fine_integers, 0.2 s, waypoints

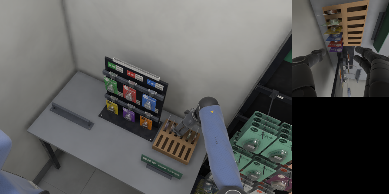R 817 -431 233, 15 31 -94, -98 15 -11, 87, tips 0 -55 177, 15 54 178, -15 54 178. Base. Camera 31 -492 1533, 53 20 -82, 45 -89 8
81718,-43096,23297,-18470,21184,1975,8675,0,-5542,17668,1517,5375,17804,-1517,5391,17824,0,0,0

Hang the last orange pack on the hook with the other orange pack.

84425,-47620,21766,-20086,20178,2003,8616,0,-5517,17667,1517,5363,17806,-1517,5454,17824,3,4,-3
